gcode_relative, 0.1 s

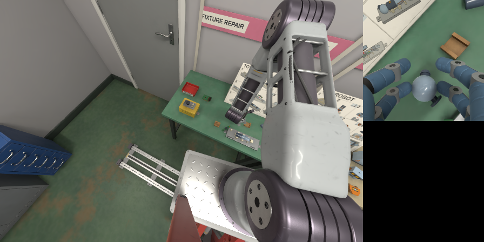R 599 -64 825, 50 -38 -78, -79 -56 -23, 32, tips 18 -24 147, 18 24 147, -18 26 147, -18 -25 147. Base. Camera 102 208 1573, 42 13 -90, 29 -96 0

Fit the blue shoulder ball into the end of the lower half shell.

G91 G1 X-7.5 Y2.2 Z2.6 A-3.8 B0.6 C7.1 S32.3
